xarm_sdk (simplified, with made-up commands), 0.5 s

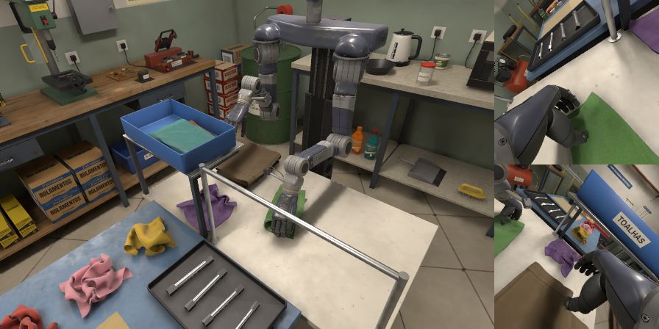R 406 -87 203, 17 4 -98, 96 23 18, 60, tips 15 9 124, 21 84 126, 4 84 125, -12 85 122, -27 87 109. L 543 271 21, -6 -2 -100, -95 -30 7, 52, tips 15 -13 124, 21 -80 125, 4 -80 125, -12 -80 122, -27 -83 110. Base. Camera 1129 740 845, -55 -59 -58, -71 70 -5
right.set_servo_cartesian([406.2, -87.1, 203.0, 169.8, 0.2, 103.7])
right.set_gripper_position(535)
right.move_thumb(15.2, 8.9, 124.0)
right.move_index(21.0, 84.4, 125.6)
right.move_middle(3.8, 84.3, 125.0)
right.move_ring(-12.5, 84.9, 121.8)
right.move_little(-27.5, 87.2, 109.3)
left.set_servo_cartesian([542.9, 271.0, 20.7, 176.2, 0.0, -72.5])
left.set_gripper_position(459)
left.move_thumb(14.7, -13.5, 124.2)
left.move_index(21.0, -80.2, 125.4)
left.move_middle(3.8, -80.4, 125.4)
left.move_ring(-12.4, -80.4, 121.7)
left.move_little(-27.1, -82.9, 109.6)
base.move(0.0, 0.0, 0.0)

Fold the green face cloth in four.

right.set_servo_cartesian([406.3, -87.1, 202.9, 169.8, 0.2, 103.7])
right.set_gripper_position(538)
right.move_thumb(15.3, 9.0, 124.0)
right.move_index(20.9, 84.7, 125.4)
right.move_middle(3.8, 84.8, 125.0)
right.move_ring(-12.4, 85.0, 121.8)
right.move_little(-27.4, 87.2, 109.3)
left.set_servo_cartesian([544.7, 271.5, 15.1, 176.2, 0.0, -72.5])
left.set_gripper_position(461)
left.move_thumb(14.7, -13.3, 124.2)
left.move_index(21.0, -79.6, 125.4)
left.move_middle(3.8, -80.5, 125.4)
left.move_ring(-12.4, -80.2, 121.7)
left.move_little(-27.0, -82.9, 109.6)
base.move(0.1, 0.2, 0.0)
